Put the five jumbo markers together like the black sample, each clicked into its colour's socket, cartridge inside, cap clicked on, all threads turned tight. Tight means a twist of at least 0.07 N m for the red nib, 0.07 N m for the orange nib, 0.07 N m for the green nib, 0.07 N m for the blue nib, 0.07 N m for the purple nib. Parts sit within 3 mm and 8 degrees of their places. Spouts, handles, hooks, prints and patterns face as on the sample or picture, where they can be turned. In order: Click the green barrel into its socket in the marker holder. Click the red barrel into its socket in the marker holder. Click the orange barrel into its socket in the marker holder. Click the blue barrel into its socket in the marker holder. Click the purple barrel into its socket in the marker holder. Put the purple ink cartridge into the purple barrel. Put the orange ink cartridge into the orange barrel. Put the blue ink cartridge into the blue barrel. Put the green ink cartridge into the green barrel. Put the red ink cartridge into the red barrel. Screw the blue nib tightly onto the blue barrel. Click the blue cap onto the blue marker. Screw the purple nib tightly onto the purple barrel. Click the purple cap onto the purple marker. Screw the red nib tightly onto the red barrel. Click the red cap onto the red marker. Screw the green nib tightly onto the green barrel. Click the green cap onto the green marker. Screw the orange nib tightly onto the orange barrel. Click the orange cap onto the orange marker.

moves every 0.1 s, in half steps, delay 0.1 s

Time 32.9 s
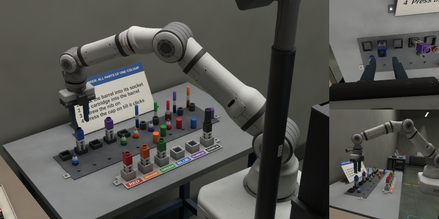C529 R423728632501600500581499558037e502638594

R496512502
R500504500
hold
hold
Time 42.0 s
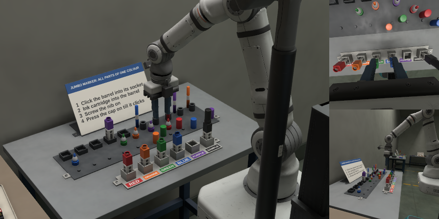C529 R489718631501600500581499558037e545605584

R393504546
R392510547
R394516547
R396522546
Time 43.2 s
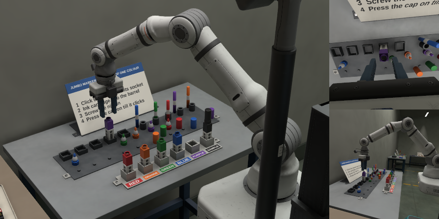C529 R447730649501600500581499558037e515630601

hold
hold
R500514500
R500528500
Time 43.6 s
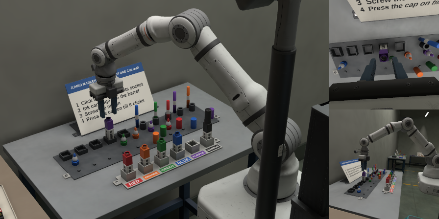C529 R447731649501600500581499558037e514630601

R500540500
R500542500
R500534500
R500526500
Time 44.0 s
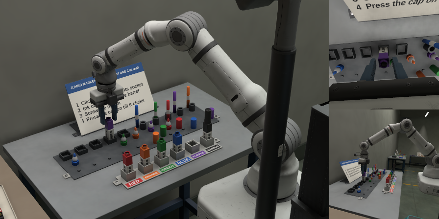C529 R447739649501600500581499558037e512633603

R500512500
hold
hold
R500498500500500500463
hold
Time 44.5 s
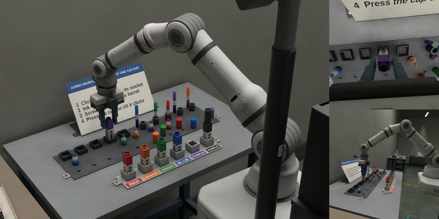C529 R447740649501600500581499558037e512633603

hold
R501500499
hold
hold
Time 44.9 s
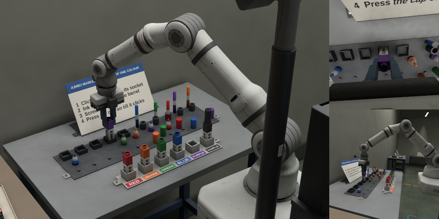C529 R447740649501600500581499558023e512633603

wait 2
R500476500
R503448500
R517420496
R539414490
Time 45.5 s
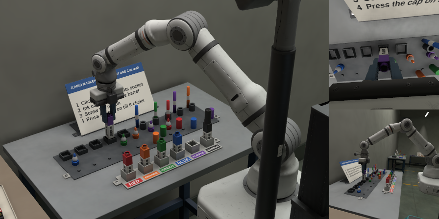C529 R447734649501600500581499558023e513631602

R566426484
R590446479
R605468477
R609480475
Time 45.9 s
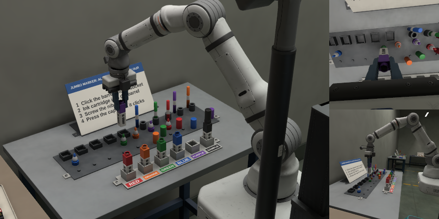C529 R464720645500600500581500558023e528616595

R609490475
R609496475
R609500475
R609504475
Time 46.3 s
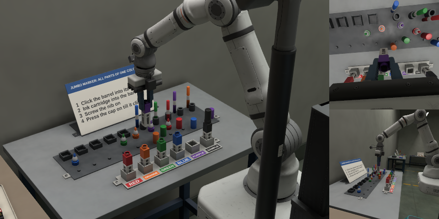C529 R486719640500600500581500558023e543607588

R609506475
R609512475
R607518476
R602526477
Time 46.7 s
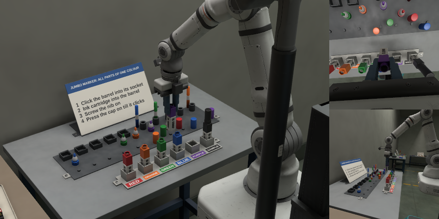C529 R505720636500600500581500558023e552603583

R583532481
R559536486
R531532493
R515524498
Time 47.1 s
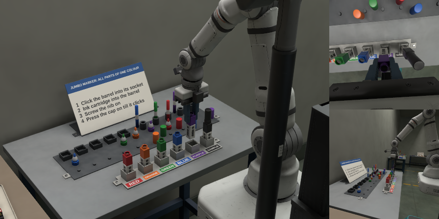C529 R521728632501600500581500558023e558601581

R504512501
hold
R500500500
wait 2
R499514499
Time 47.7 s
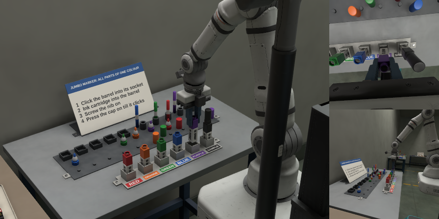C529 R521729632501600500581500558023e558601582

R499528499
R500536500
R500532500
R500528500
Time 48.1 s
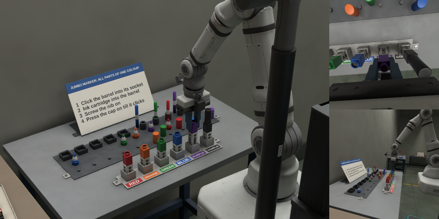C529 R521735632501600500581500558023e555603586

R500524500
R500520500
R500520500
R500518500
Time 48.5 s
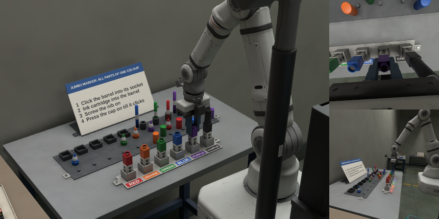C529 R521738632501600500581500558023e553604588

R500518500
R500516500
R500516500
R500518500
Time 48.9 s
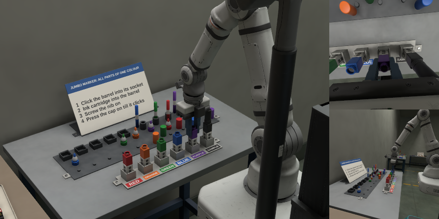C529 R521739632501600500581499558023e552604589

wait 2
R500510500
R500502500
R500500500
R500498500
hold
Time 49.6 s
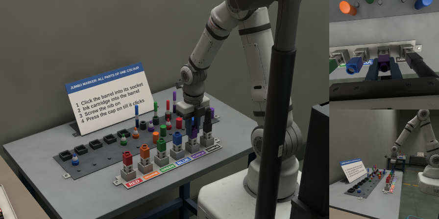C529 R521739632501600500581499558023e553604589

hold
R500498500500500500514
hold
hold
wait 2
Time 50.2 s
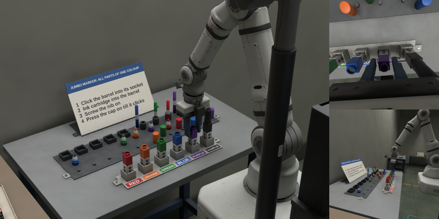C529 R521739632501600500581499558037e553604589

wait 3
R500472500
R500444503
R497414519
R493406540
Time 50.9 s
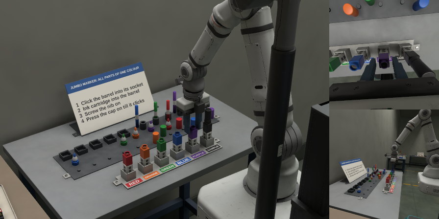C529 R521732633501600500581499558037e557602583

R485420573
R480446599500500500489
R475474613
R475490619
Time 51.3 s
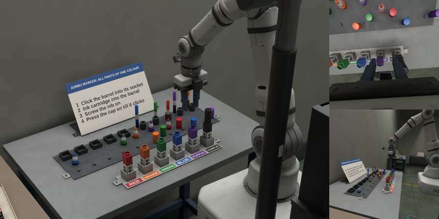C529 R518718648501600500581500558035e557603588

R475498619
R474502620
R474508620
R474512617
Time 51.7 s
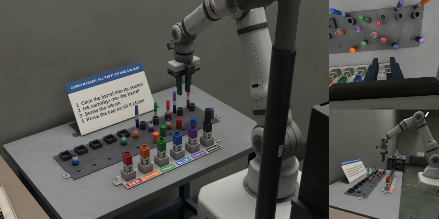C529 R513717672501600499581500558026e550612604

R475524616
R476534609
R482546584
R488548557
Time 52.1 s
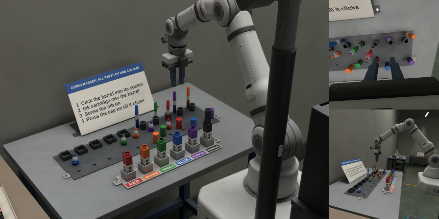C529 R508723694501600499581500558026e544625621

R494540527
R498528511
R499514501
hold
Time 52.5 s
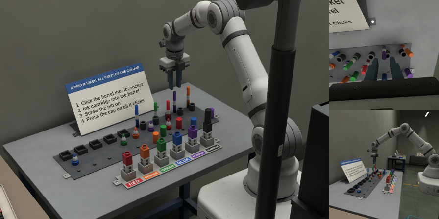C529 R507730700501600500581499558026e543630625

hold
hold
R501510499
R501520499
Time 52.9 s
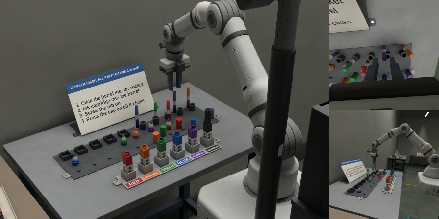C529 R507731700501600500581499558026e543630625

R500526500
R500522500
R500512500
hold
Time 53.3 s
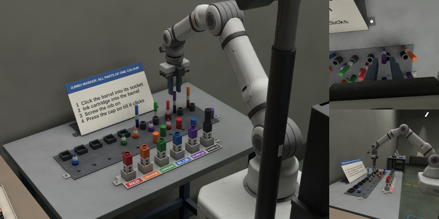C529 R507735700501600500581499558026e542631626

hold
R500500500500500500483
hold
hold
hold
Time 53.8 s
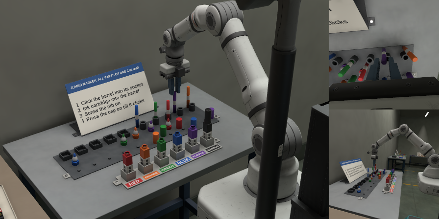C529 R507735700501600500581499558016e542631626

hold
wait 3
R500476500
R501448499
R502418489
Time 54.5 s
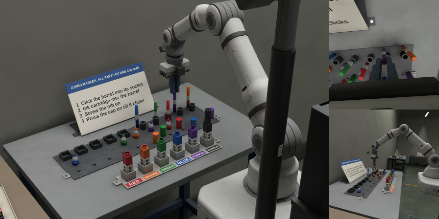C529 R507731700501600500581499558012e543629625

R506406476
R509406454
R514416437
R518432419
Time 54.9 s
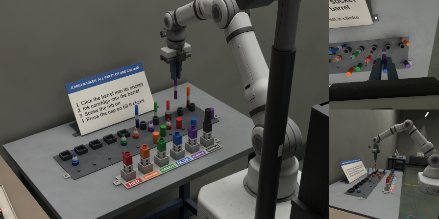C529 R508715694501600500581499558012e546622618

R520444407
R521458400
R521468397
R522478396
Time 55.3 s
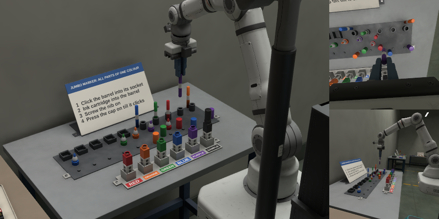C529 R512704675501600501581499558012e552610602

R524482394
R522486393
R522490393
R524498394
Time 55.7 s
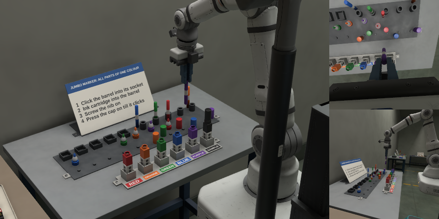C529 R517701651501600501581499558012e561600580

R522506399
R518518416
R512526440
R507528469
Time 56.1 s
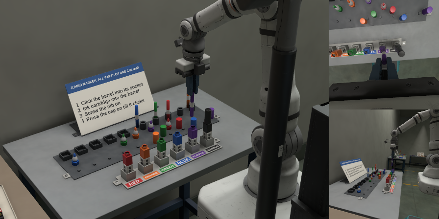C529 R521704634501600501581499558012e568598569

R504522487
R501512496
hold
hold
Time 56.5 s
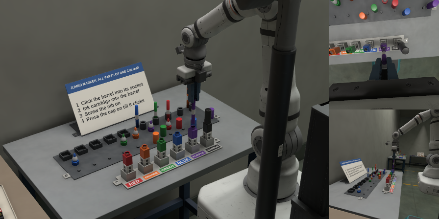C529 R521707632501600500581499558012e567598569

R500500500
hold
R500504500
R500512500
R499518501
R499522501
